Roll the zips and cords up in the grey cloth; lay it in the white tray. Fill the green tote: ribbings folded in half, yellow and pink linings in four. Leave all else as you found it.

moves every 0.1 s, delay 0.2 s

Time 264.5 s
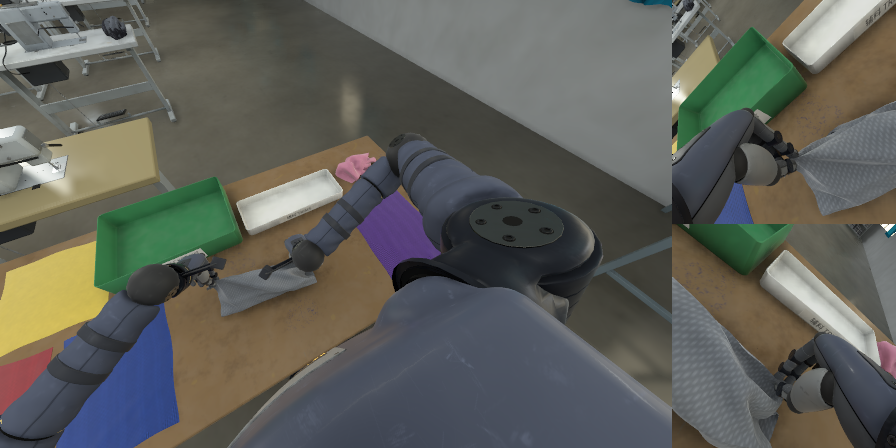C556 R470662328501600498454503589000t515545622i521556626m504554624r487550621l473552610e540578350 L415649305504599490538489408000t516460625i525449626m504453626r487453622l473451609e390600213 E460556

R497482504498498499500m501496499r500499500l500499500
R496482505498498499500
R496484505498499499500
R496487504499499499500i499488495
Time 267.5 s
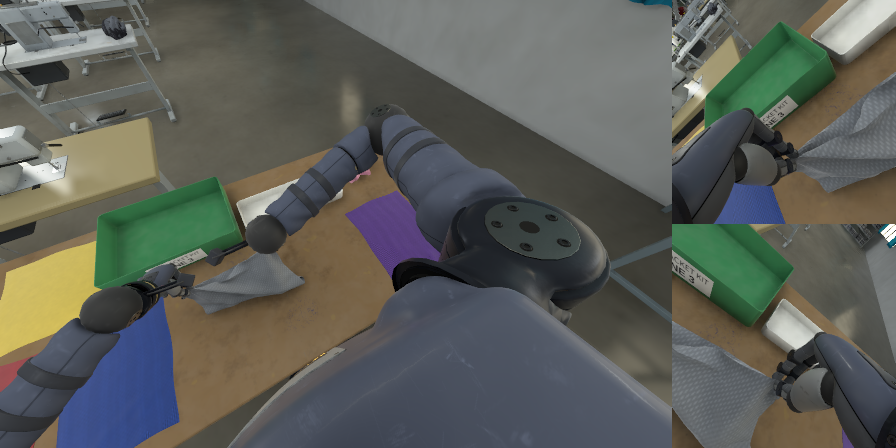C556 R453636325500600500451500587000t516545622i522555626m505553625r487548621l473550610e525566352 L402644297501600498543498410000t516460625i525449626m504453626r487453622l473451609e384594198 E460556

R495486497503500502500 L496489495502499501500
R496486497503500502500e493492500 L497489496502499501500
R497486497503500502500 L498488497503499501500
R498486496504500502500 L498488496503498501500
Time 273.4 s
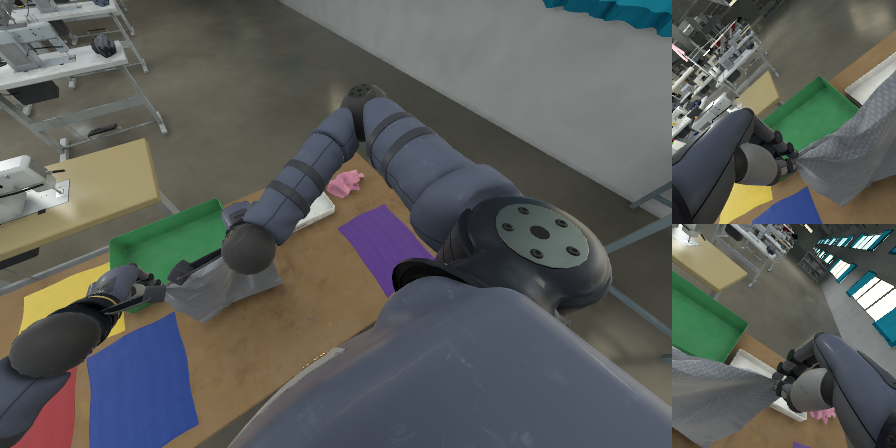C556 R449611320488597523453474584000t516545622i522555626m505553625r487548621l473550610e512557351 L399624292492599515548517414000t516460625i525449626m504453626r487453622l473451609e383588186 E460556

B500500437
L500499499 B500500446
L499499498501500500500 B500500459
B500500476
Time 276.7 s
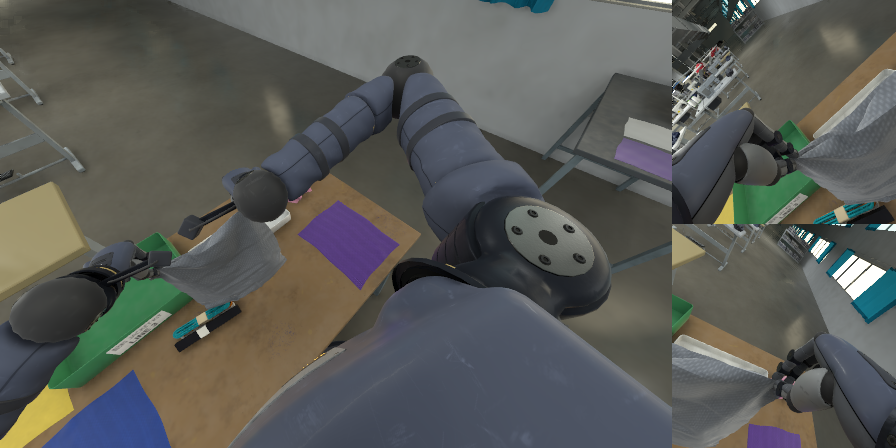C556 R450599335484597520441474577000t516545622i522555626m505553625r487548621l473550610e537547355 L404612301489598514559517421000t516460625i525449626m504453626r487453622l473451609e383591207 E460556

R505498535500492500500 L515499523500492500500e512506539
R504499533500493500500 L515499522500492500500e512503536
R504499528500494501500 L513498519501493500500i495513495
R504499523500495501500 L511499516501495500500
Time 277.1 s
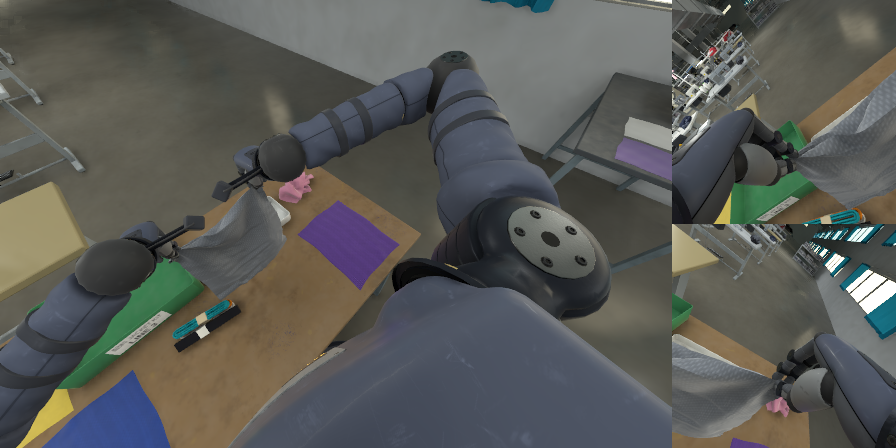C556 R452599351483597519433475569000t516545622i522555626m505553625r487548621l473550610e553546354 L411611311488599512568517429000t516460625i525449626m504453626r487453622l473451609e388594224 E460556

R503500517500496500500 L508500511500496500500
R501499512 L506500507500497500500
R500499506500499500500
L500500501
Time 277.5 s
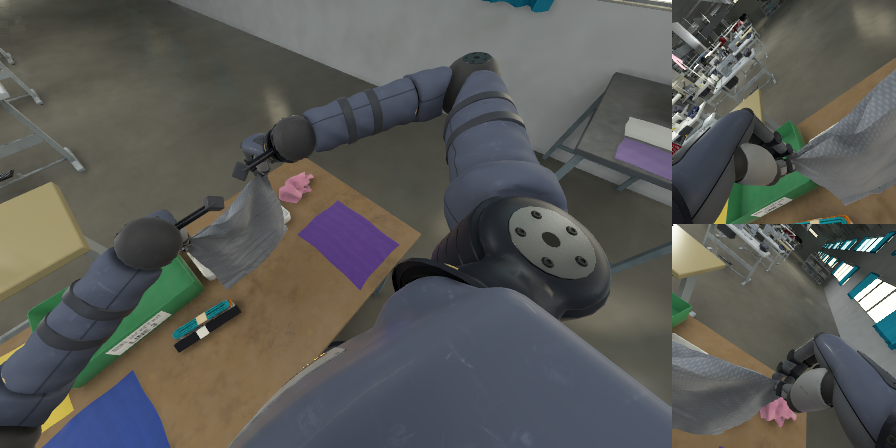C556 R454599359481597517429475565000t516545622i522555626m505553625r487548621l473550610e558546353 L415611316487598512573517434000t515459625i523449626m504453626r487453622l473451609e393595232 E460556

hold
R500500499
hold
hold
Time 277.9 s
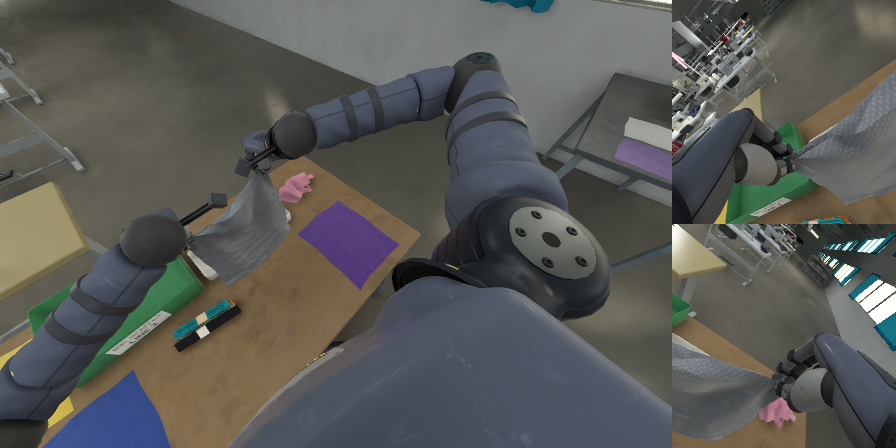C556 R454599359481597517428474565000t516545622i522555626m505553625r487548621l473550610e559546353 L415611316487598512573517434000t515459625i523449626m504453626r487453622l473451609e393595233 E460556

hold
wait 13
R495500504 L496500503
R490501509 L491501508
R484505515e484499502 L485504513
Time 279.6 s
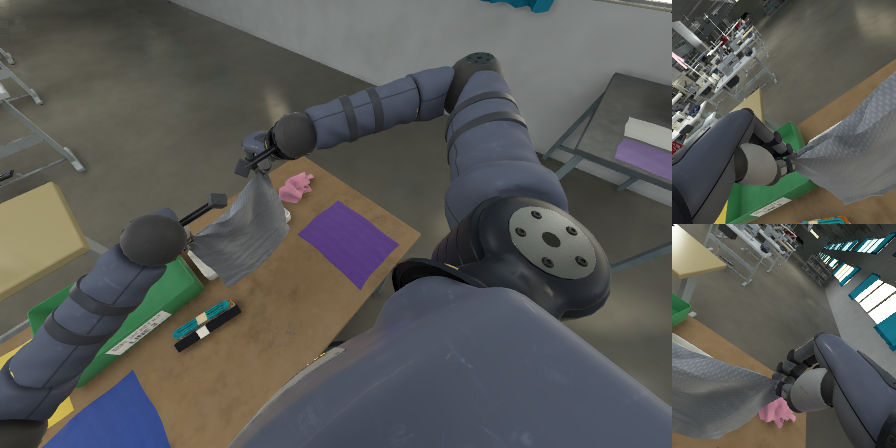C556 R453599359481597517428474565000t516545622i522555626m505553625r487548621l473550610e558546353 L415611316487598512573517434000t515459625i523449626m504453626r487453622l473451609e393595233 E460556

R480510518e482501503 L481507516e498496502
R479517518e481506503 L480512517e498495499
R482523515e482510503 L482517516
R490531508e487515501 L488525511e502503499
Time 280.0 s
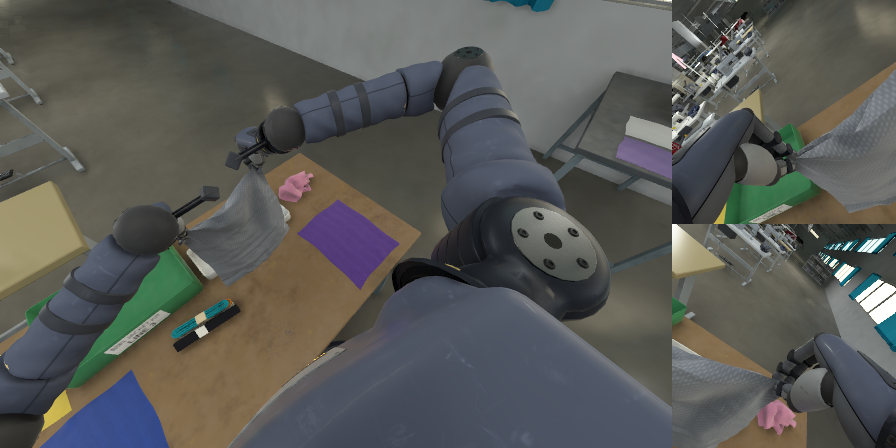C556 R445602366481597517428475565000t516545622i522555626m505553625r487548621l473550610e551547354 L407614323487599512573517434000t515459625i523449626m504453626r487453622l473451609e392593233 E460556

R498532502 L494527506e505509496
R508531494499500499500 L503528497500500500500
R515528487498500498500 L511527490
R519526484498500498500 L514524487499500499500
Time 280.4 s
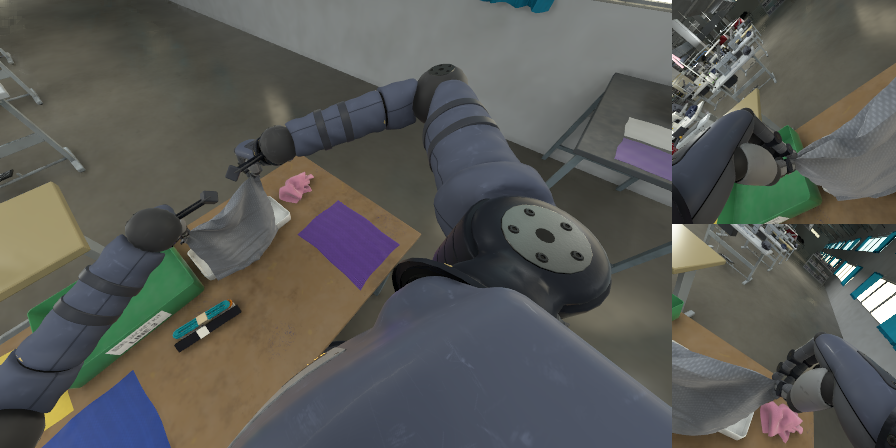C556 R443614368481597517428475565000t516545622i522555626m505553625r487548621l473550610e548553354 L404624326488599511573517434000t515459625i523449626m504453626r487453622l473451609e394597231 E460556

R519526483498500498500 L516523485
R518526483 L517523485499499499500
R518526484499500498500e508509498 L516523485499499499500
R518526483498500498500 L516523485499500499500
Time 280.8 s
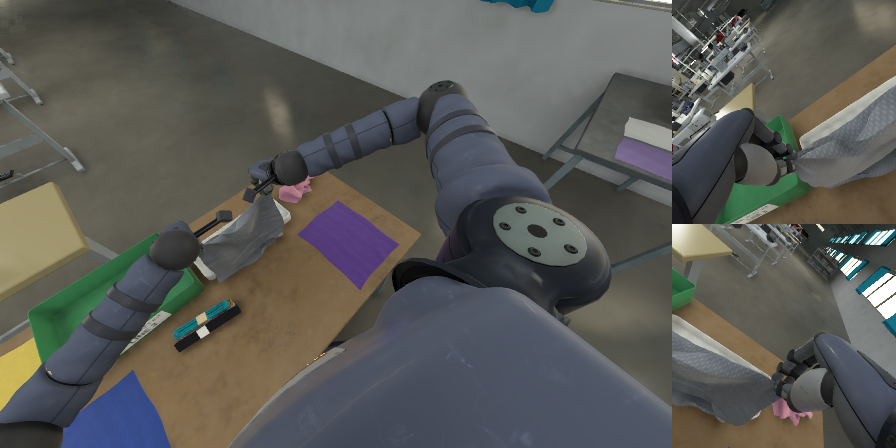C556 R451627361484598514428479566000t516545622i522555626m505553625r487548621l473550610e552559354 L411636320489599510573515434000t515459625i523449626m504453626r487453622l473451609e397603227 E460556

R519525483498500498500 L516523485e505509490
R520525482 L517522484499500499500e505508491
R519524482499500499500 L518521484499500499500
R519525483499500498500 L519521484499500499500
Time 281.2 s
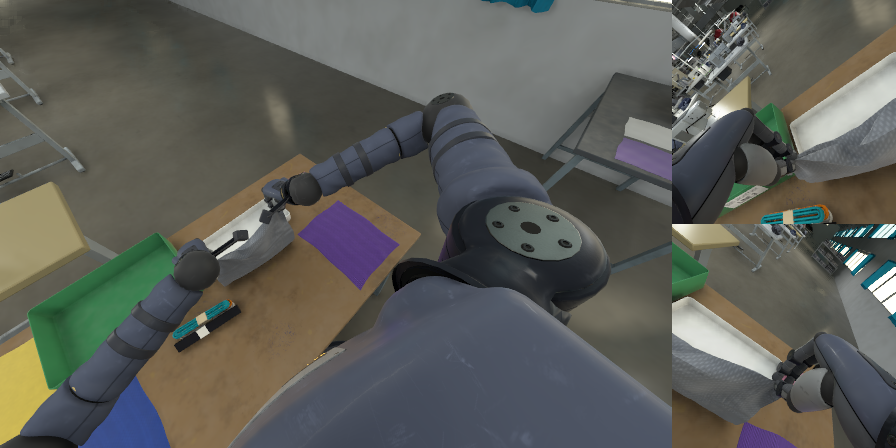C556 R459637354487598512427482566000t516545622i522555626m505553625r487548621l473550610e556564352 L417644314490599509573514434000t515459625i523449626m504453626r487453622l473451609e399607223 E460556

R520524483498500498500 L518521485499500499500
R520524483 L518521485499500499500
R519524482499500498500 L518521484499500499500
R519525482498500498500e505510496 L518521484499500498500
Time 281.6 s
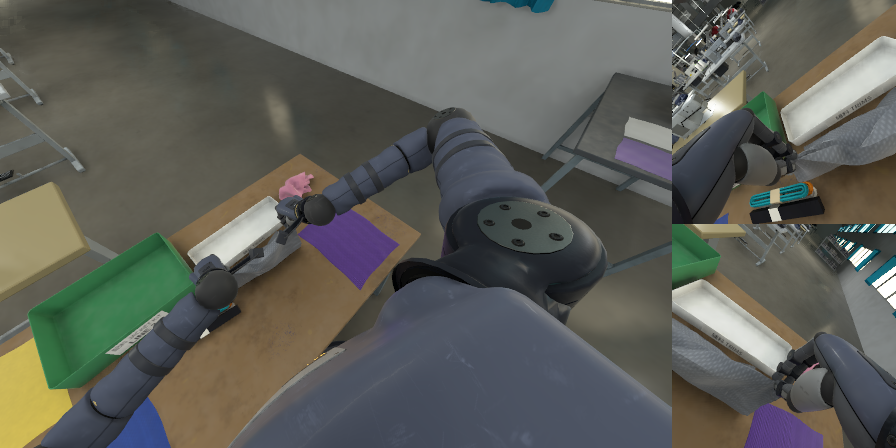C556 R467647347489599510427485567000t516545622i522555626m505553625r487548621l473550610e560570350 L425654308491599508574512433000t515459625i523449626m504453626r487453622l473451609e403612219 E460556

R519525482498500498500 L517521484
R519525483498500498500 L516521484499500499500e507507492
R519525483498500498500 L517522484498500499500e507506493
R519525484498500498500 L517522485498500498500e508507493
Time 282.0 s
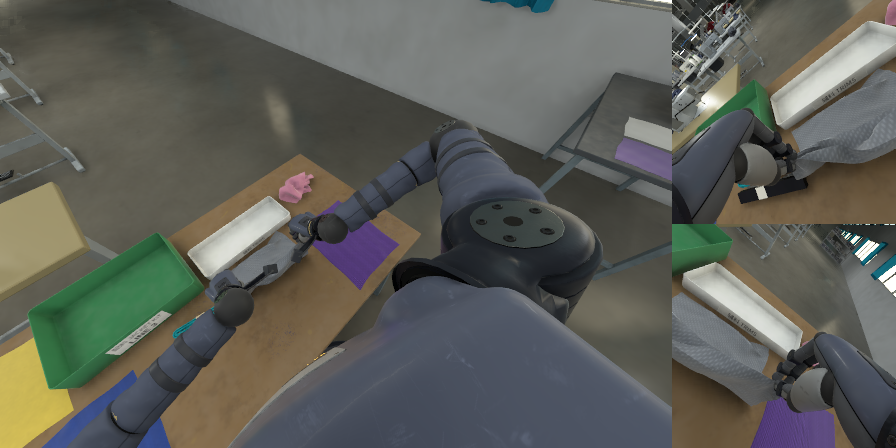C556 R476659338492599507426489567000t516545622i522555626m505553625r487548621l473550610e563575348 L433664300493600506574509433000t515459625i523449626m504453626r487453622l473451609e406615214 E460556

R520525483498500498500 L517522485
R520525482498500497500 L517522485498500498500
R519524483498500497500 L517522485498500498500
R518524483498500498500e502511495 L517522484498500498500
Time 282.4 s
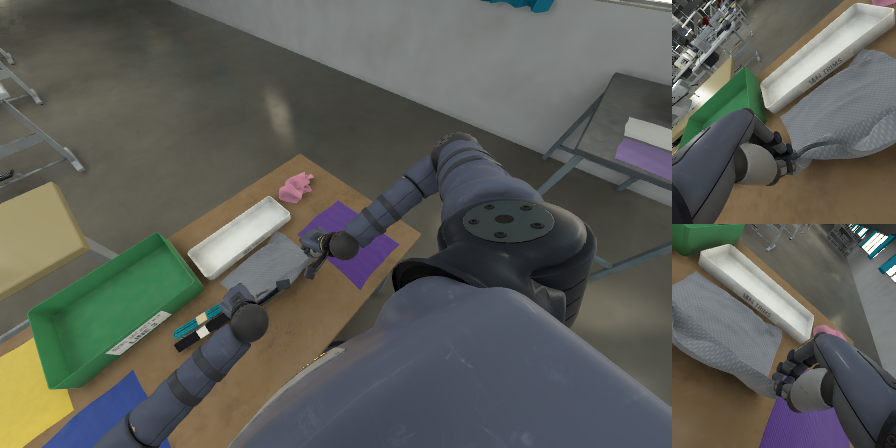C556 R484669332494600505426493567000t516545622i522555626m505553625r487548621l473550610e565580345 L440672294495600504574506433000t515459625i523449626m504453626r487453622l473451609e411619211 E460556

R519524483498500498500e501511494 L517522484499500498500
R520524482498500497500e502511494 L517521485499500498500
R520524482498500497500e503512493 L518520484498500498500
R520523481497500498500e503512493 L519520483497500498500
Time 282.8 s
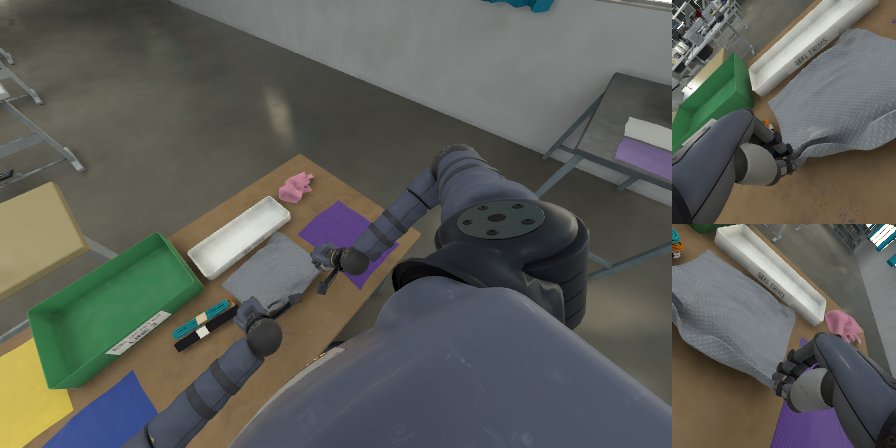C556 R493681323499600501426498567000t516545622i522555626m505553625r487548621l473550610e566585343 L448683287499600502574502433000t515459625i523449626m504453626r487453622l473451609e415622208 E460556

R520522481497500498500 L518519484498500497500
R518519484498500497500 L516516485498500497500
R515515486 L513513487498500498500e506502497
R512511490499500499500 L510510490
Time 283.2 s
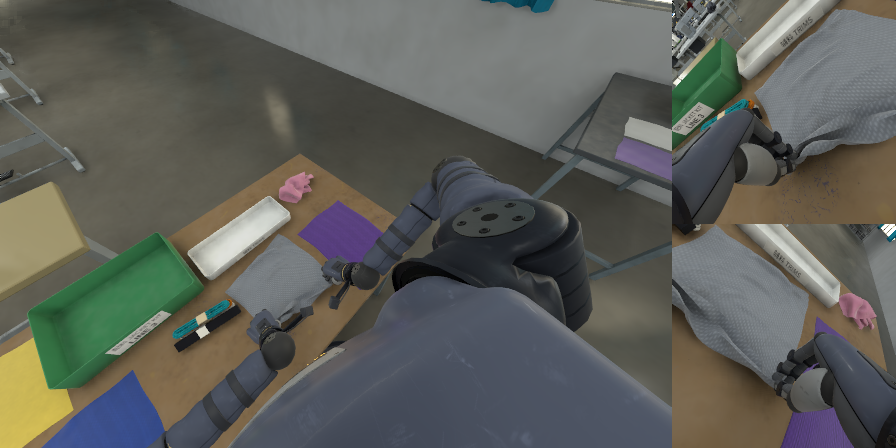C556 R501690315502600498426503567000t516545622i522555626m505553625r487548621l473550610e567590340 L455690280502600498574497433000t515459625i523449626m504453626r487453622l473451609e419624204 E460556

R508508492499500499500 L507506494499500499500
R504505496 L505503497
R501501499 L502501499
hold
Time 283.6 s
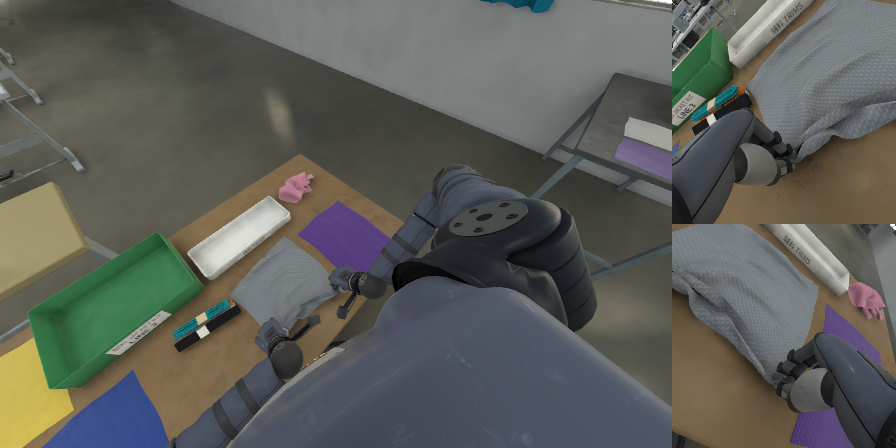C556 R505694312504600497426505567000t516545622i522555626m505553625r487548621l473550610e568592338 L459694277504600497574495433000t515459625i523449626m504453626r487453622l473451609e421625204 E460556

hold
R500500500
hold
hold
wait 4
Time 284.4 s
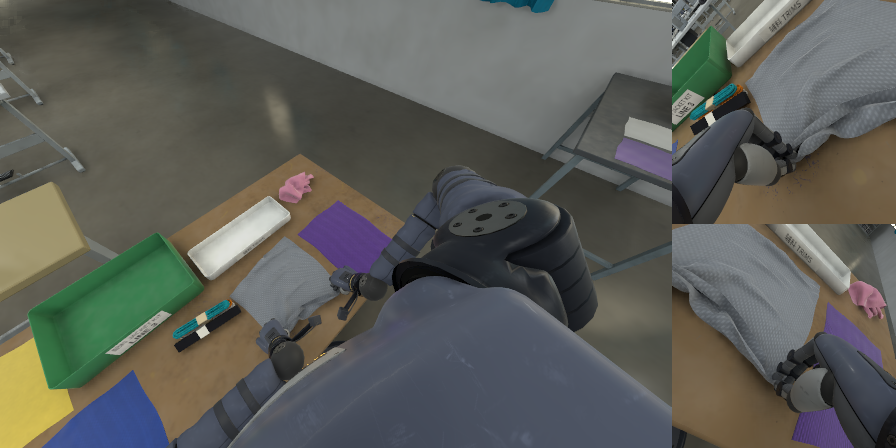C556 R505694312504600497426505567000t516545622i522555626m504553625r487548621l473550610e568592338 L459694276504600496574495433000t515459625i523449626m504453626r487453622l473451609e421625204 E460556

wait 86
Rt501512495m500496498 Lm501506497
Rt501506498i498493497m500499499r500503500l499503500 Lt502485494i497507497m501501498r500496500l499496500
Rt500496501i498500499m500503500r500507500l499507500 Lt501498498i499496500m500493500r500490501l499494500
Rt499490502i499504499m500506500l499510500 Lt500506499i498497498m500487501r500492500l500489500
Rt500488503i500504500r500508500l500506500 Lt501507500i499491500m500489500r501493500l500492500
Rt500490502i500504500r500506500l500505500 Lt501507500i499492498r500494499l500493500
Rt500496501i500502501 Lt501504500i500492500m500498499l500496500
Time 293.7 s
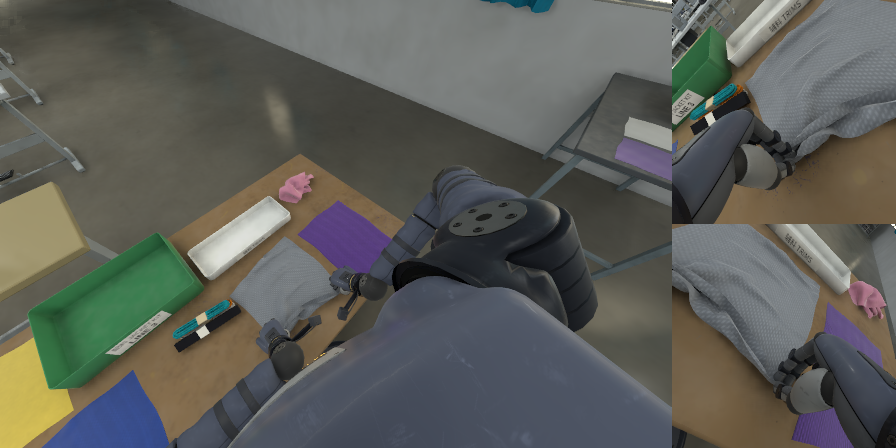C556 R505694312504600497426505567005t515538624i521558625m504558625r487555621l472559610e568592338 L459694276504600496574495433004t515463624i521447625m504442626r487445622l472442609e421625204 E460556

Lt500501500i500498500
Rt500497499i500503500m500504500r500505500l500505500 Lt500503500i500496501m500497500r500495500l501495500
Rt500497500
Ll500497500
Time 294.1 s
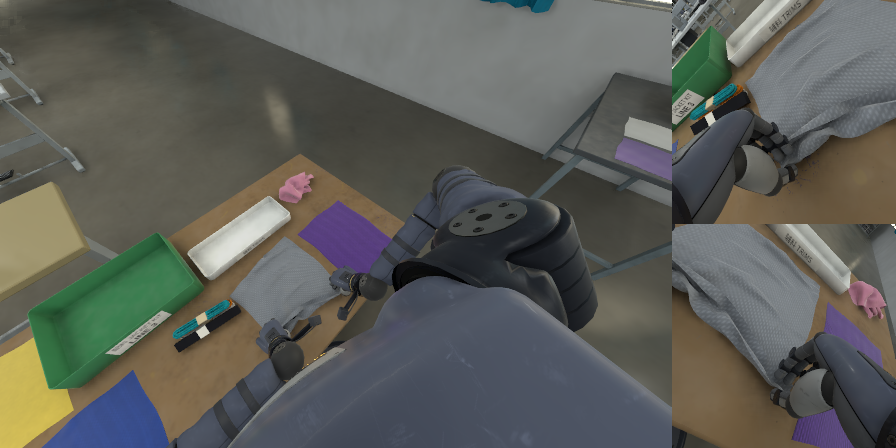C556 R505694312504600497426505567012t515533625i521560626m504560625r487560621l472562610e568592338 L459694276504600496574495433013t515467624i521439625m504439625r487439621l472437609e421625204 E460556

hold
Rt500496500i500504500m500503500r500503500l500504500 Lt500504500i500497500m500497500r500497500l500497500
hold
Lt500503500
Rt500499500
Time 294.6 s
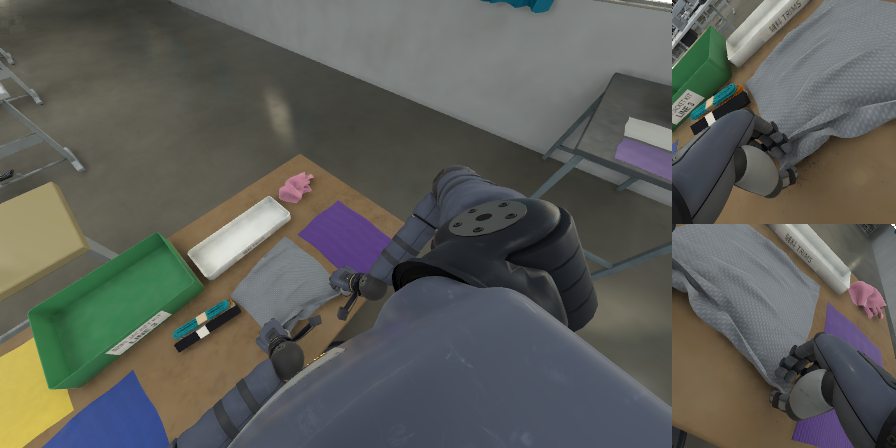C556 R505694312504600497426505567022t515528625i521565625m504565625r487566621l472568610e568592338 L459694276504600496574495433022t515472624i521435626m504435626r487434621l473432609e421625204 E460556

Rt500498500i500502500m500503500r500502500l500502500 Lt500502500i500498500m500497500r500498500l500497500
hold
R500498500r500502500 L500498500l500498500
R500493500 L500494500
R498486501t500495500i500505500m500504500r500505500l500505500 L500490500t500505500i500495500m500496500r500495500l500496500
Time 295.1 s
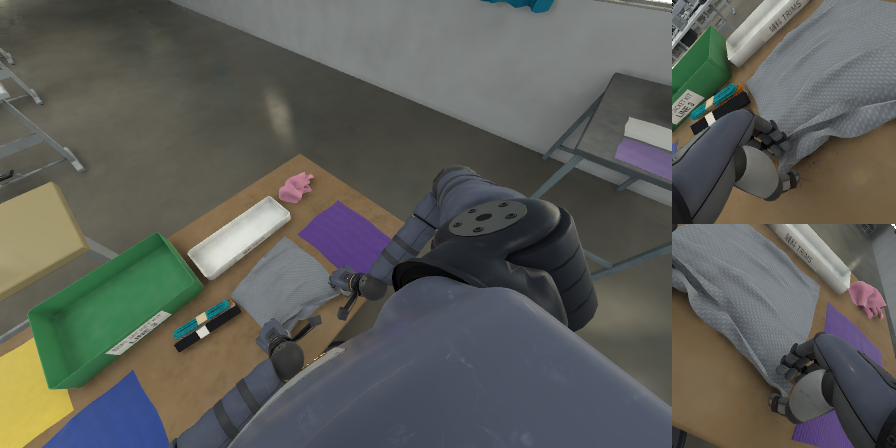C556 R505694312504600497426505567027t515526625i521568625m504568625r487568621l472570610e568592338 L459694276504600496574495433027t515474624i521432626m504432626r487432621l473429609e421625204 E460556

R495479504t500492500i500508500m500507500r500508500l500508500 L499484501
R491476508501500501500t500496500i500504500m500504500r500504500l500504500e502486507 L497480504501500501500l500496500
R483482516502499502500t500491500i500508500m500509500r500508500l500508499e495488509 L490481510t500509500i500492500m500492500r500492500l500491500
R475490524502499502500t500496500i500503500m500504500r500503500l500503500 L483485515502499502500t501504500i500496500m500496500r500496500l500496500
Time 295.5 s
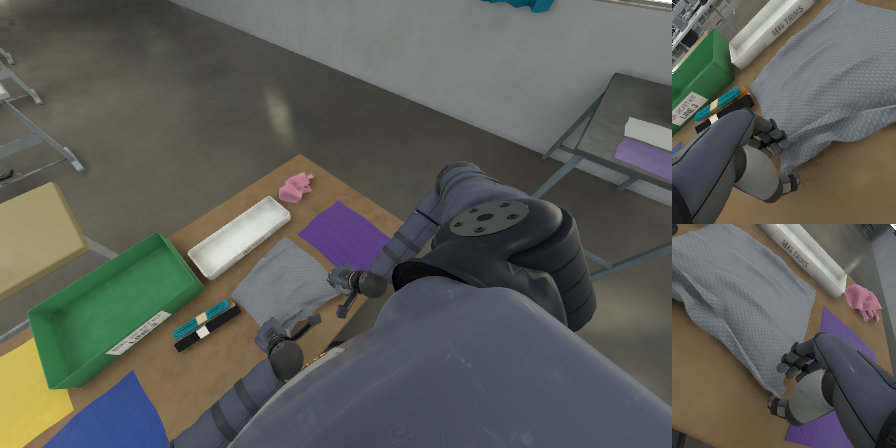C556 R503686314503600497426504567039t515520625i521574625m504574625r487575621l472577610e570588340 L459687277503600497574496433036t514478624i521428626m504428626r487427621l473425609e420625204 E460556

R470495527501499502500t500492500i500508500m500508500r500508500l500508500 L479491519t501509500i500491500m500491500r500491500l500491500
R469497527501498501500t500497500i500503500m500502500r500503500l500502500 L478495521501499502500t500503500i500497500m500497500r500497500l500498500e491494512
R469498527501498501500t501494500i500507500m500506500r500506500l501503500 L477497522501498501500t500507500i500493500m500493500r500493500l500494500e491494514
R470498528501498501500i500503500m500503500r500503500l500503500 L477498522501498501500t500503500i500497500m500497500r500497500l500498500e493495512
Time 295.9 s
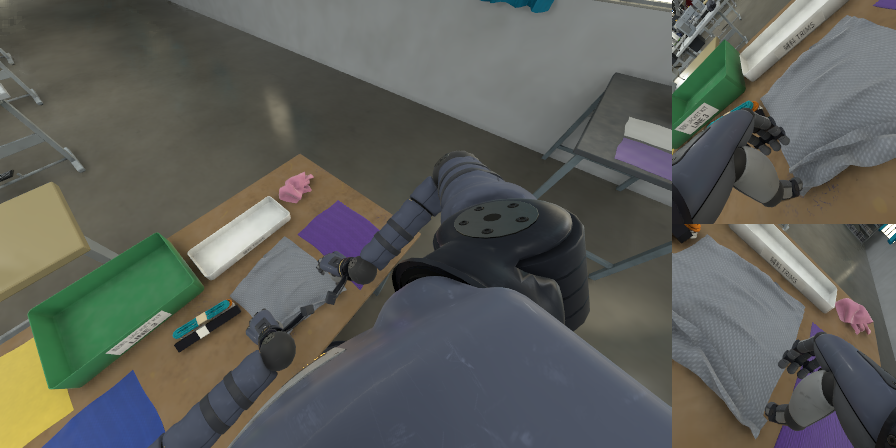C556 R493683323501600499425501566051t514514625i521580625m504580625r487580622l472583610e564585343 L452683284501600499575498434050t515485624i521421626m504421626r487420621l472418609e416622207 E460556

R470498527500498501500t500494500i500506500m500506500r500506500l500506500 L478498521501498501500t500507500i500494500m500493500r500494500l501496500e494496511
R470498527500498501500t500496500i500503500 L478498521501498501500t500504500i500497500m500497500r500497500l500497500e495495512
R470499527501498501500t500495500i500505500m500505500r500505500l500504499 L477499522501498501500t500506500i500494500m500494500r500494500l500495499e495495512
R470500527501498501500t500496500i500504500m500504500r500504500l500503499 L477500522501497501500e496495513
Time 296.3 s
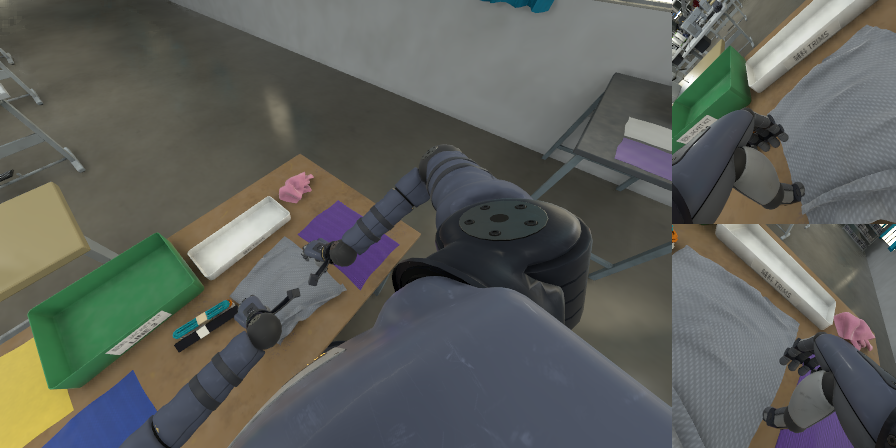C556 R479682336499600500423500563063t515508625i521586625m504586625r487587622l472589609e556583346 L441682294499600500577501436063t515492624i521414626m504414626r487414621l473413609e414620213 E460556

R470501527 L478503521t500504500r500496500l500496499
R471503526501499501500t500498500e473498503 L478505520501498501500t500502500
R473509524e472501501 L480510519l500499500
R475513522501499500500e474508497 L483513516501498500500
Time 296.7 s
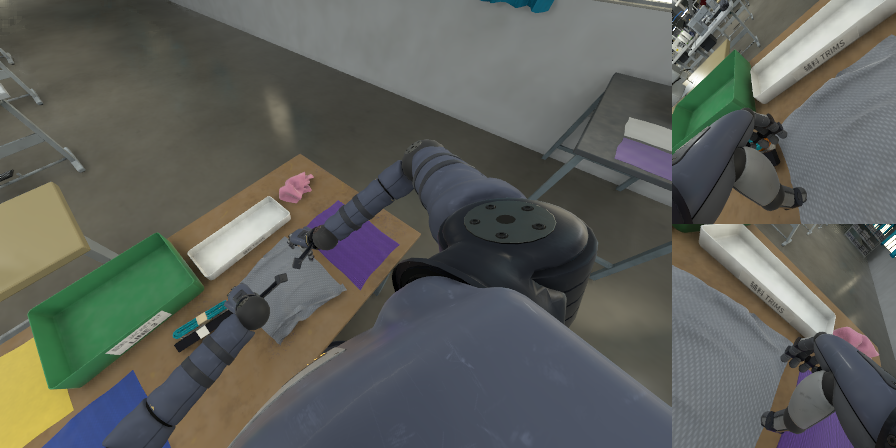C556 R466683348498600501421498562071t515504625i521590625m504590625r487590622l472592608e545582348 L431683303498600501579502439071t515496624i521410626m504410626r487409621l472407608e412619218 E460556

R480514518e480510495 L485513513
R484512514e482508495 L488511510500499500500
R489510510500499501500e486506496 L492509507
R493507507 L495506505
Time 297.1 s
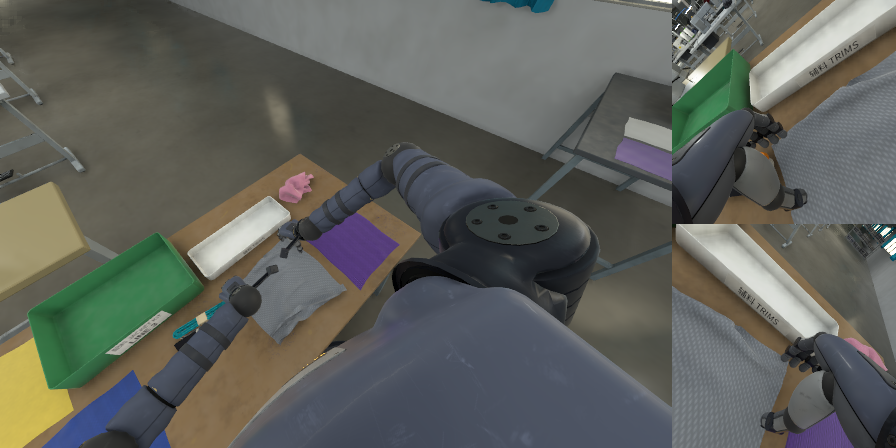C556 R458688356499600501421498561071t515503625i521590625m504590625r487591622l472592608e536585346 L425688309498600502580502440071t515497624i521410626m504410626r487409621l472408608e414618222 E460556

R497503503
L500501500
R500500500
R500500500
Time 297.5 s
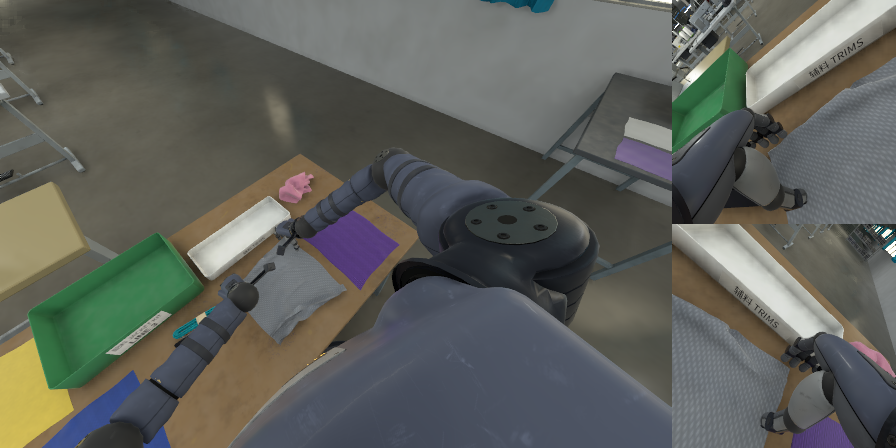C556 R455690358498600501420498560071t515503625i521590625m504590625r487591622l472592608e533586346 L423690311498600501580502441071t515497624i521410626m504410626r487409621l472408608e414618224 E460556

R500501500 L500501500
R499504500 L499504501
R499507500 L499507501
R499510499 L500510501
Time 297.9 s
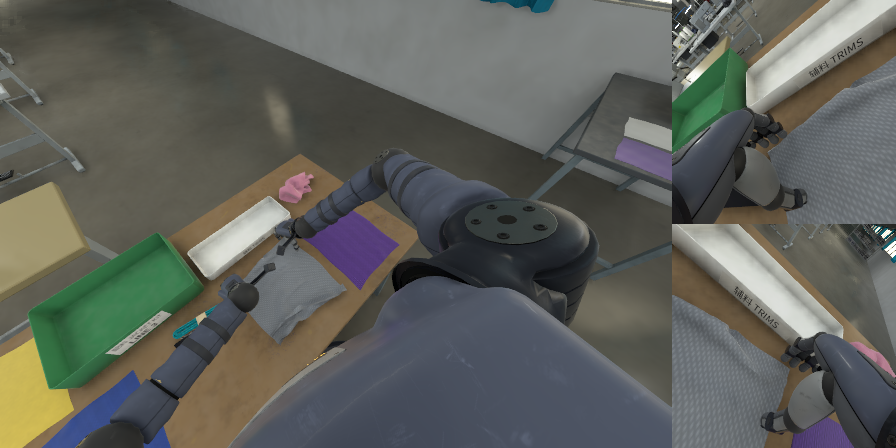C556 R455691358498600501420497560071t515503625i521590625m504590625r487591622l472592608e533587345 L423691311498600501580502441071t515497624i521410626m504410626r487409621l472408608e414618224 E460556

R499512499 L499512500
R499510500 L499510500
R499507501 L499507500
hold
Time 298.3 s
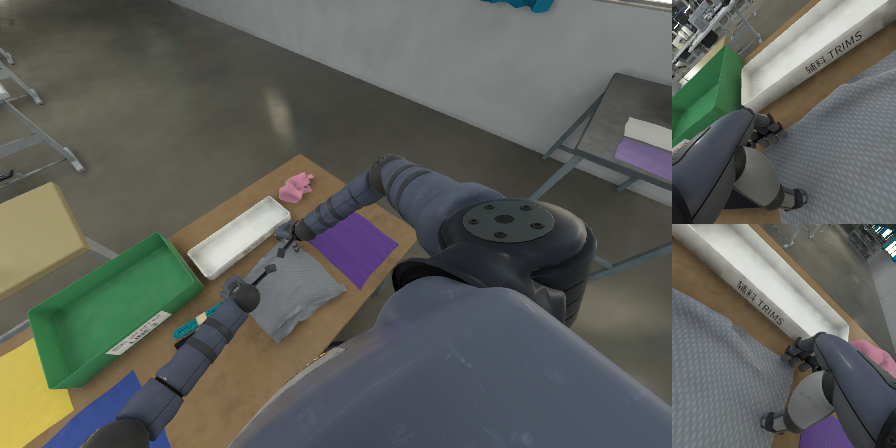C556 R454695358498600501420497560071t515503625i521590625m504590625r487591622l472592608e531591343 L423695311498600501580502441071t515497624i521410626m504410626r487409621l472408608e416619225 E460556

L500503500
L500503500500499501500m501499499
Rt501501500
hold
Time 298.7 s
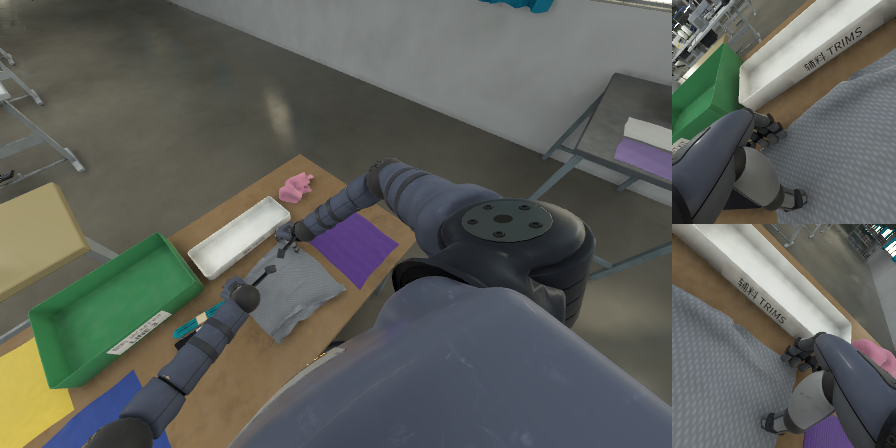C556 R454696359498600501420498560072t514503624i521590625m504590625r487591622l472592608e530591343 L422696312498600501581502441072t514497624i521410626m504410625r487409621l472408608e416619225 E460556

R501502500501500500500
Lt502499501m500500501
R501503500
Rt501502500r500497500l500497501 Li500498500r500503500l500502501
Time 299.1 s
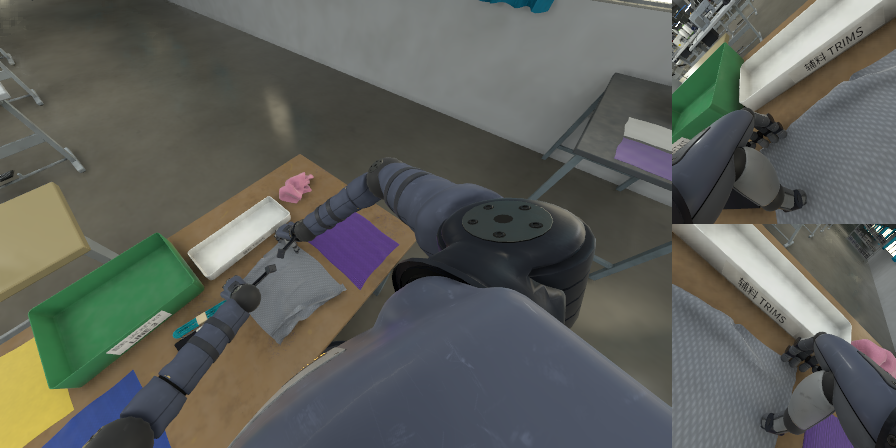C556 R454696359498600501420498560072t515503624i521590625m504590625r487591622l472592608e530591343 L423696312498600501581502441072t514497625i521410626m505409625r487409621l472408608e416619226 E460556

Rt501507500i500497500m500498500r500494500l500495501 Lt501492500i500502500m500502500r500505500l500505501
Rt501512500i500494500m500497500l500495501 Lt501485499i500506500m500504499
Rt501514500i500493500m500496500r500496500l500497500 L500502500t502477498i500510500m500506499
Rt501516500i500493500m500495500r500496500l500497500 Lt502478499i500510500m500506500r500503500l500501500
Rt501511500i500494500m500495500r500495500l500495500 L499503500t501485499i500509500m500508500r500507500l500506500
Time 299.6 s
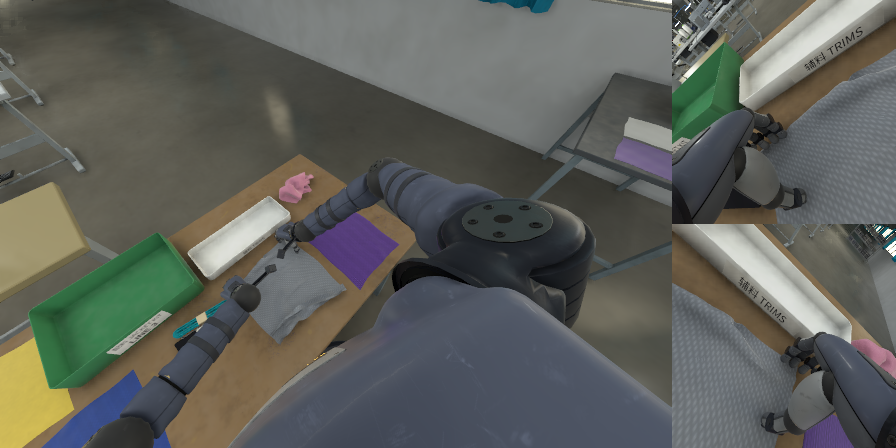C556 R454696358498600501420498560065t515507624i521586625m504588625r487585622l472587609e530591344 L423696312498600501581502441063t514491624i521414626m505412625r487414621l472413609e416619226 E460556

Rt500495500i500503500m500501500r500503500l500503500 Lt500495499i500507499m500508500r500510500l500510500
Rt500490500m500502500 Lt500499500i500505499m500508500r500511500l500511500
R500501501500500500500t500488500 L500500501500500500500i500504499m499506500r500509500l500508500
Rt500490500 L500500501i500503500l500505500
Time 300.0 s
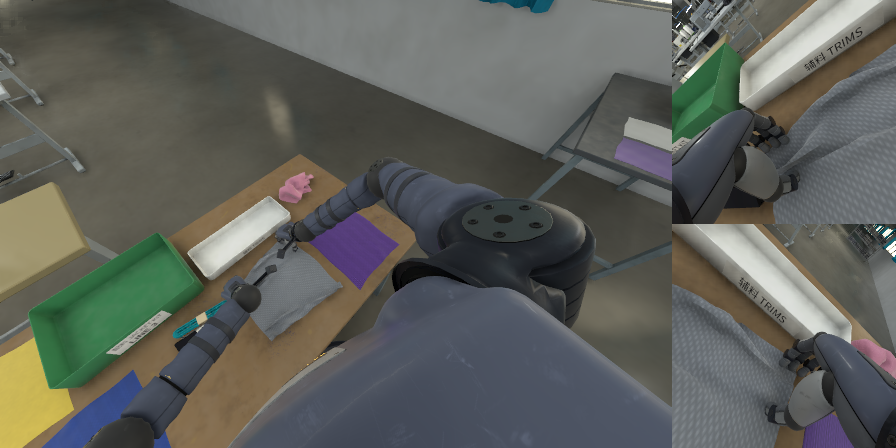C556 R454696359498600501420498560054t515514624i521582626m504585625r487583622l472586610e530591344 L423696312498600502581503441036t516473623i521424625m505421625r487422621l472421609e417619225 E460556

Rt500493500 Lt500499500i500503500m500503500r500504500l500504500
Lt500498500i500503500m500503500r500503500l500503500
Rt500499500 Lt500497500i500503500m500503500r500503500l500503500
R500500500 Lt500499500
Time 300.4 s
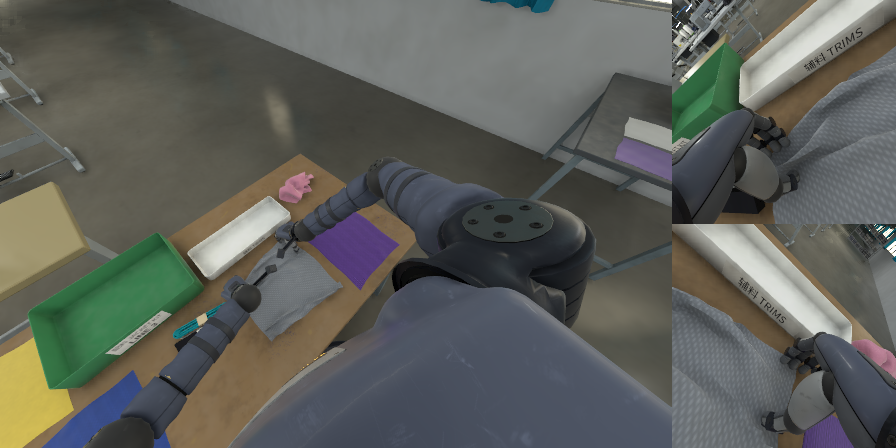C556 R454696358498600501420498560068t515503624i521586625m504586625r487587622l472589609e531591343 L423696312498600502581503441032t515474623i521428625m504426625r487429621l472427609e417619225 E460556

Rt500502500 Lm500502500r500503500l500503500
Rt500502500 Lt500501500
Rt500503500
R500502500t500504500 L500502500t500503501i500499500m500499500r500498500l500499500
Lt500506501i500498500m500498500r500495500l500495500
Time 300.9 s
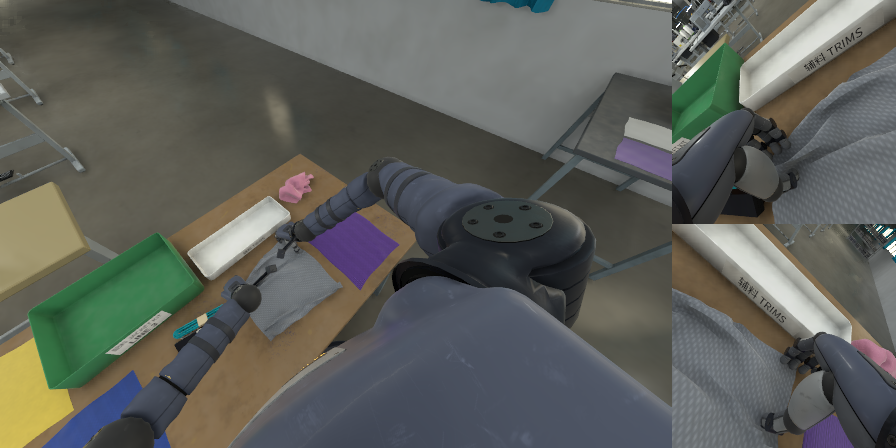C556 R454696358498600501420498560067t515504624i521586625m504586625r487587622l472589609e531591343 L423696312498600502581503441028t515473623i521430625m504430625r487434621l472431609e417619225 E460556

R500503500t500504500 L500503500t500507501i500497500m500497500r500493500l500493500
Rt500504500 Lt500507501
Rt500505500 Lt500508501
Lt500509501
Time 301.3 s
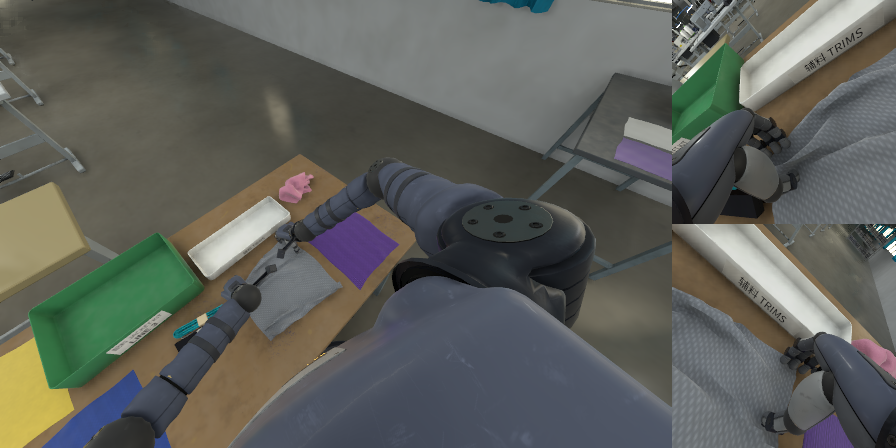C556 R454696359499600501420498560066t515505624i521586625m504586625r487587622l472589609e530591344 L422696312498600502581503441032t515474623i521427625m504427625r487427621l472425609e417619226 E460556

Rt500506500 L500504499t500509501
R500503500t500504500m500499500r500499500l500498500 Lt500504501i500499500r500503500l500504500
Rt500505500l500499500 Lt500497500i500501500m500501500r500505500l500505500
Rt501505501 L501503499t501491499i500504500m500502500
Lt501487497i500507499m500503499
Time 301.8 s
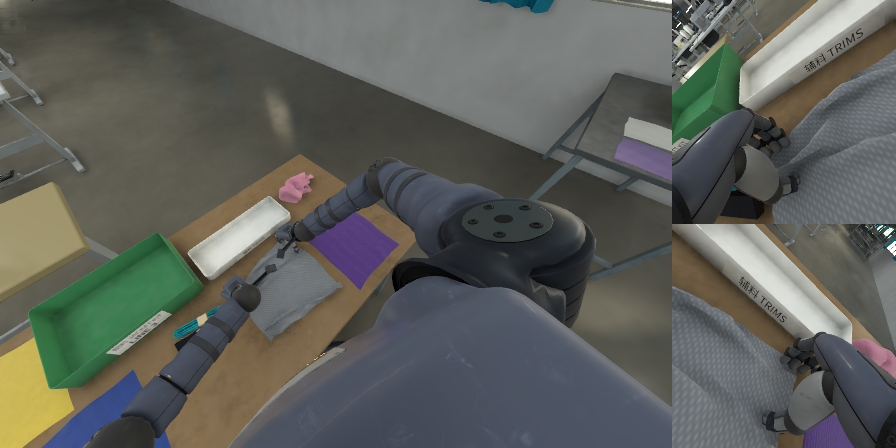C556 R454696358499600501420498560064t514507624i521586625m504585625r487586622l472587609e530591344 L423696312498600502581503441033t515475624i521427625m504427625r487430621l472428609e417619226 E460556

Ri500499500r500495500l500496500 Lt502485496i500508498m500504499l500501500
Rt501509500i500496500m500498500r500494500l500495500 L499503500t501488497i500507499m500504499r500502500l500502500
Rt501516499i500493500m500497500 Lt500495499i500504500r500503500l500503500
Rt502523498i499490500m500495500 Lt499501501i500501500
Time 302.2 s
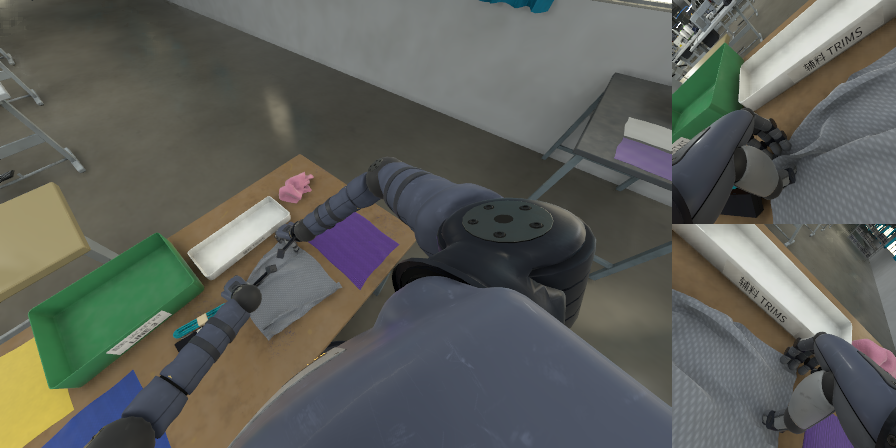C556 R454696358499600501420499560063t514507624i521585625m504585625r487582622l472584610e530590344 L423696312498600502581503441013t517461620i521435623m504431624r487432621l472429609e417619225 E460556

Rm500495500r500497500l500497500 L500503500t499505502i500500501m500501501r500503500l500504500
Rt501510499i500494500m500494500r500494500l500494500 Lt499507503i500498501
Rt500502500i500496499m500494500r500492500l500492500 Lt499507502m500500501r500502500
Rt499497501m500495500r500492500l500492500 L500504499t500505502r500502500l500502500
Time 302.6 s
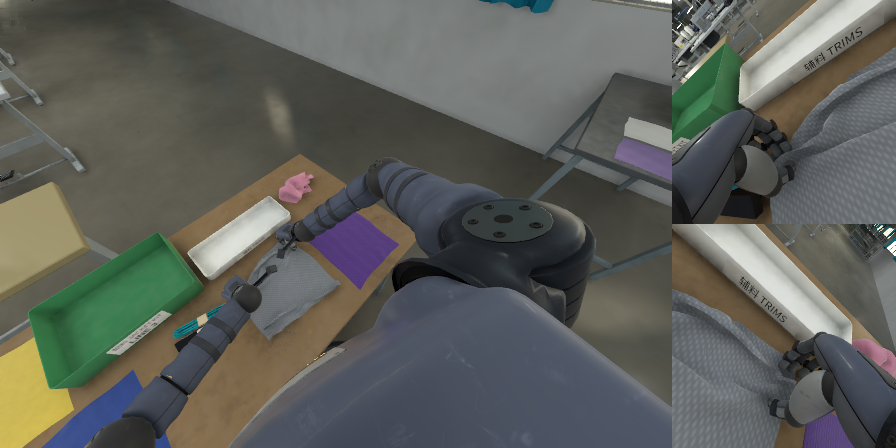C556 R454696358498600501420498560035t516528623i520575625m504579625r487578622l472580609e530591343 L423696312497600502581503441014t516463622i521436624m504433624r487435621l472433609e417619226 E460556

R501503500i500498500m500496500r500494500l500494500 L500504499m500500501r500502500
R500504500t499496501r500496500 Lt500505502i500497501
Rl500498500 L500503499
R501504500m500499500r500498500l500498500 Lr500501500l500501500
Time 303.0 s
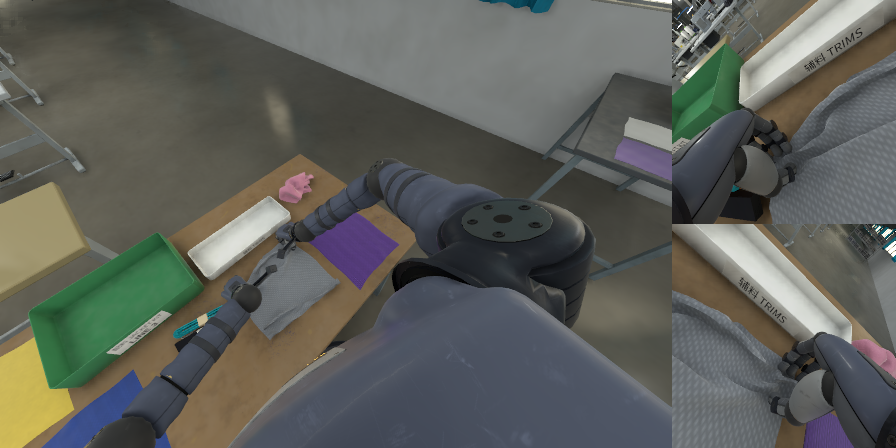C556 R454696359498600501420498560031t516528623i521572625m504574625r487570622l472572609e530591343 L423696312497600502581503441015t515465623i521435624m504433625r487437621l472435609e417619226 E460556

Rt500495501r500499500l500499500
Rt500492501i500503500m500502500r500504500l500503500 Lt500505501r500499500l500499500
Rt500488501i500507500m500506500r500510500l500509500 Lt500507501r500496500l500496500
Rt499486501i500509500m500508500r500511500l501510500 Lt500508501m500499500r500494500l500495500
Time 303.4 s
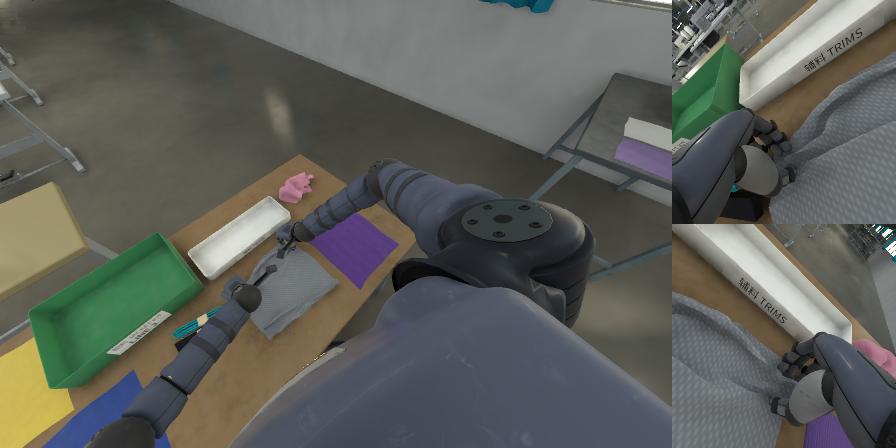C556 R454696359498600501420498560032t516526623i521573625m504574625r487570622l472572609e530591343 L423696312498600502581503441017t515466623i520434625m504433625r487438621l472435610e417619226 E460556

Rt499486501r500510500l500509500 Lt500508501
Rt499486501l500506500 Lt500509502i501498501
Rt500487501 L500503499t500508502m500499501
R502504499t500489501 Lt500509502i501497501
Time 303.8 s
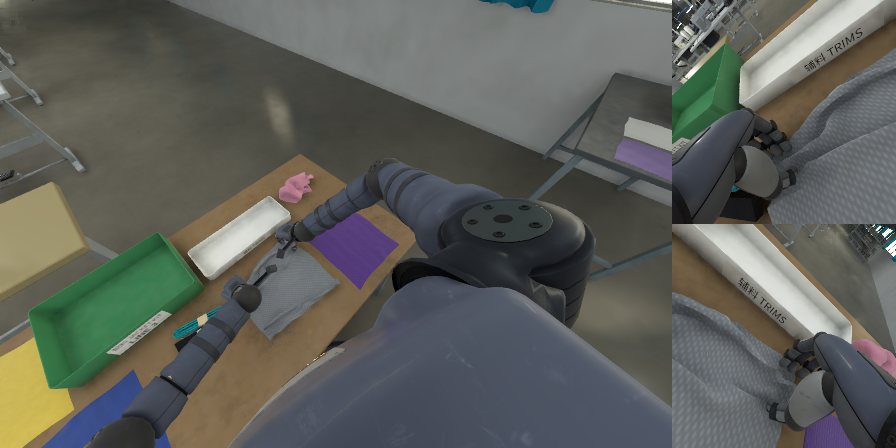C556 R453696359498600501420498560051t515515624i521581625m504581625r487581622l473583610e530591343 L423696312498600502581503441021t515470623i521434625m504433625r487432621l472431609e417619226 E460556

Rt500493501i500498500m500498500r500498500l500498500 Lt500504501i500499500m500501500r500501500
Rt501501500i500499500m500500501r500495500l500496500 Lt499504501
Rt501510500i500497500m500499500l500495500 Lt499504501
R501504500t501517499i500494500m500498500r500496500 Lt499505501
